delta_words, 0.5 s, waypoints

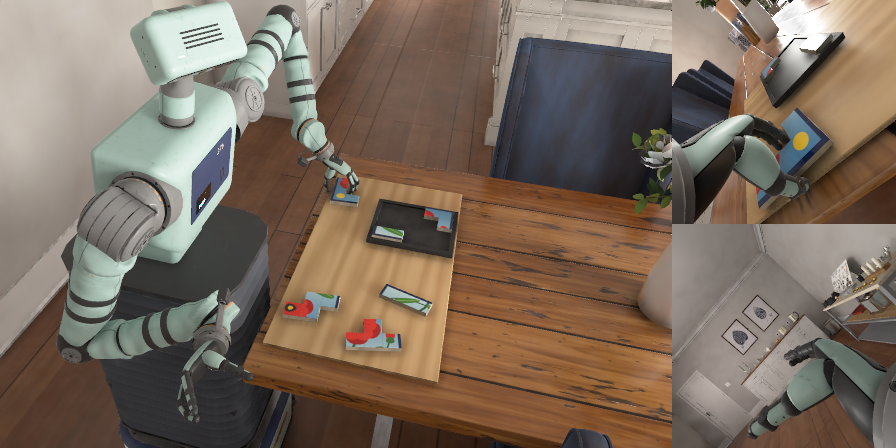R -153 750 501, 67 -13 -73, -74 -2 -68, 81, tips 13 -10 103, 18 89 104, 3 90 105. L 42 949 1322, 0 100 0, -99 0 17, 52, tips 13 -7 104, 18 -71 105, 3 -72 105. Base. Camera 1733, 2 63 78, 100 -3 0

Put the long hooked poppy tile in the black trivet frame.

R near 1 tipaway 0 L right 0 close 17t500491500i500510500m500510500 B500499500
